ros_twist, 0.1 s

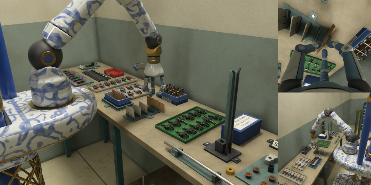R 524 0 85, -1 0 -100, 100 -1 -1, 18, tips 0 -18 147, 15 8 147, -14 8 146. Base. Camera -178 -898 539, 53 77 -37, 81 -58 -4

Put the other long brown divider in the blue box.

twist: {linear: {x: 0.007, y: -0.002, z: -0.005}, angular: {x: 0.00, y: 0.00, z: 0.00}}
gripper: {position: 0.019}
thumb: {thumb_x: 0.000, thumb_y: 0.000, thumb_z: 0.000}
index: {index_x: 0.000, index_y: 0.000, index_z: 0.000}
middle: {middle_x: 0.000, middle_y: 0.000, middle_z: 0.000}
cmd_vel: {linear: {x: 0.000, y: 0.000}, angular: {z: 0.00}}
